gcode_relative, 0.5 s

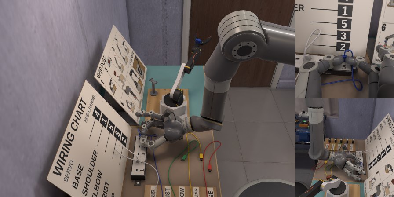R 683 205 53, 88 36 -32, 38 -93 0, 4, tips 0 -15 159, 30 93 177, 0 12 161, -30 93 177. Camera 321 830 888, 34 -66 -66, -91 -42 -5

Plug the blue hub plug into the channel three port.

G91 G1 X0.1 Y0.0 Z-1.0 A0.0 B0.0 C0.0 S0.0
M100 (thumb) 0.0 6.8 -4.3
M100 (index) 0.0 1.3 -1.3
M100 (middle) 0.0 -9.2 -7.9
M100 (ring) 0.0 1.3 -1.2
